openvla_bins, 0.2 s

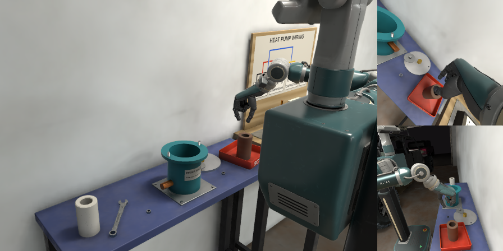R 206 -27 1236, -2 93 38, -86 -21 46, 11, tips 15 29 125, 15 65 125, 6 43 74, -10 41 66, -21 39 60. Camera 1407, 2 -93 -38

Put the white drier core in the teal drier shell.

99 135 103 127 118 124 29 128 128 128 128 128 128 128 128 128 128 128 128 128 128 128
